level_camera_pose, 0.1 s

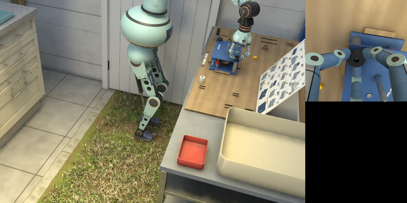R 501 802 1526, 0 100 0, -80 0 60, 22, tips 0 -18 146, 16 10 146, -16 10 146. Base. Camera 1755, 5 59 80, 100 -8 0
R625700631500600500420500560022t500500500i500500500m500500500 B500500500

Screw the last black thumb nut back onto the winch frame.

R625701632499600500423499563007t500513494i481494491m521488487
